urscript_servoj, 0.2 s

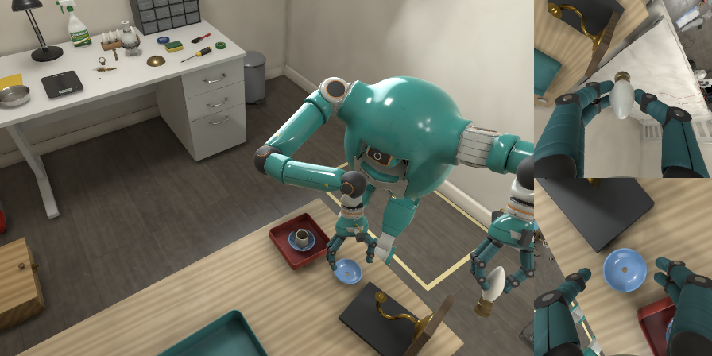R joints 95 32 -55 110 59 -90 135, 482 78 68, 30 31 -90, 71 -71 -1, 90, tips 0 -54 146, 12 52 147, -12 53 147. L joints 145 102 -87 116 -88 91 157, 507 369 302, 48 15 -87, -40 91 -7, 25, tips 0 22 146, 12 -20 146, -12 -21 146. Torso joints 372. Base. Camera 1078 207 968, -57 -41 -71, -59 80 1
servoj([1.6600, 0.5626, -0.9626, 1.9213, 1.0314, -1.5669, 2.3507]) # right
rq_move(73) # right
set_thumb([0.000, -0.054, 0.146]) # right
set_index([0.012, 0.052, 0.147]) # right
set_middle([-0.012, 0.053, 0.147]) # right
servoj([2.5238, 1.7820, -1.5264, 2.0162, -1.5438, 1.5862, 2.7479]) # left
rq_move(204) # left
set_thumb([0.000, 0.022, 0.146]) # left
set_index([0.012, -0.020, 0.146]) # left
set_middle([-0.012, -0.021, 0.146]) # left
set_torso([0.372])
set_base([0.000, 0.000, 0.0000])

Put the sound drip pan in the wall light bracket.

servoj([1.6591, 0.5627, -0.9617, 1.9220, 1.0303, -1.5658, 2.3517]) # right
set_index([0.012, 0.053, 0.147]) # right
set_middle([-0.012, 0.052, 0.147]) # right
rq_move(234) # left
set_thumb([0.000, 0.006, 0.140]) # left
set_index([0.012, -0.007, 0.142]) # left
set_middle([-0.012, -0.009, 0.143]) # left
set_base([0.000, 0.000, 0.0002])
